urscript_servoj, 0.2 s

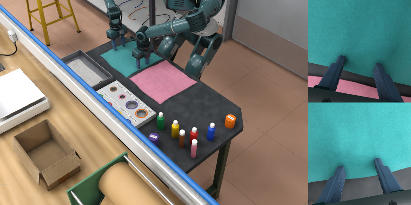R joints 98 33 -114 105 -86 65 -21, 430 -108 15, -1 8 -100, 100 0 -1, 50. L joints 105 30 -123 105 -81 58 -22, 432 110 14, 0 -9 -100, -100 0 0, 50. Torso joints 323. Base. Camera 1345 1300 1212, -45 -54 -71, -76 65 -1
servoj([1.7096, 0.5747, -1.9896, 1.8325, -1.5037, 1.1381, -0.3605]) # right
rq_move(140) # right
servoj([1.8303, 0.5305, -2.1489, 1.8325, -1.4099, 1.0065, -0.3882]) # left
rq_move(140) # left
set_torso([0.323])
set_base([0.000, 0.000, 0.0000])

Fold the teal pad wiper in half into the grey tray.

servoj([1.7081, 0.5738, -1.9900, 1.8307, -1.5029, 1.1376, -0.3618]) # right
servoj([1.8260, 0.5299, -2.1504, 1.8298, -1.4098, 1.0049, -0.3903]) # left
